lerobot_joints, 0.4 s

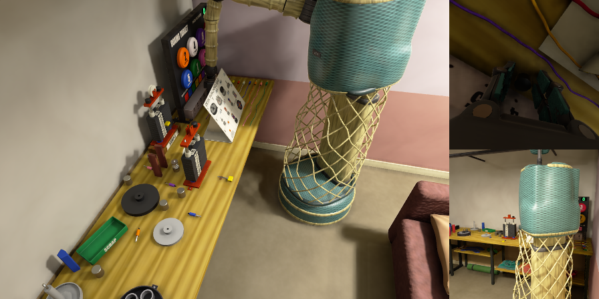R joints 109 40 -10 98 -56 -1 38, 555 -614 22, 10 -4 -99, 39 92 0, 45. Torso joints 835. Base. Camera 1154 1057 1194, -27 -67 -69, -90 43 -7
{"j1.pos": 108.8, "j2.pos": 40.1, "j3.pos": -9.9, "j4.pos": 98.2, "j5.pos": -56.2, "j6.pos": -0.5, "j7.pos": 38.2, "grip.pos": 40, "t1.pos": 835.2, "forward.pos": 0.0, "left.pos": 0.0, "turn_left.pos": 0.0}

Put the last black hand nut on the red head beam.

{"j1.pos": 109.0, "j2.pos": 40.3, "j3.pos": -9.8, "j4.pos": 98.3, "j5.pos": -56.3, "j6.pos": -0.8, "j7.pos": 38.1, "grip.pos": 0, "t1.pos": 835.1, "forward.pos": 0.0, "left.pos": 0.0, "turn_left.pos": 0.0}
